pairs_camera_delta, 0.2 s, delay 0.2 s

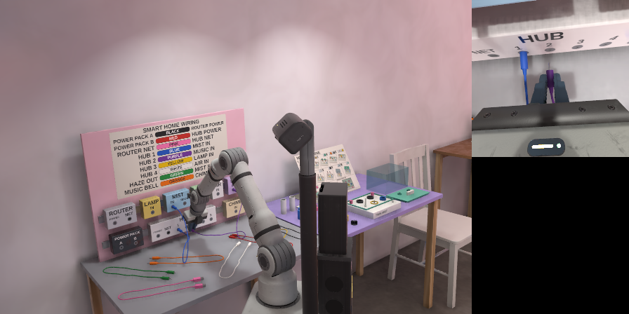R -215 348 2176, -24 75 61, 82 -18 55, 11. Base. Camera 1691, -6 -97 -25

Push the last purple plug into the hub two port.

position x=-3 y=-2 z=+6 rotation rx=+0.3 ry=-0.1 rz=-0.1 grip=-11 | base forward=+0 left=+0 turn_left=+0.0
